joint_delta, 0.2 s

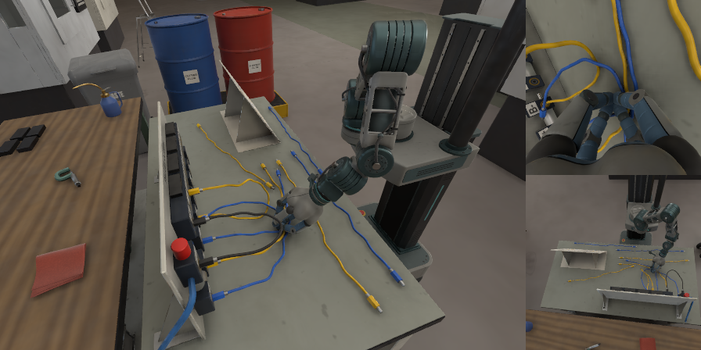R joints -15 -46 37 132 40 7 -52, 540 180 21, 56 -30 -77, -15 88 -45, 0, tips 0 -9 158, 9 0 158, 0 9 157, -9 0 159. Torso joints 584. Base. Camera 693 653 632, -18 -74 -65, -96 28 -6

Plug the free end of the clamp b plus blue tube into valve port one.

R476489493513501519530500t500528480i461500468m500462470r540500467 B500500500
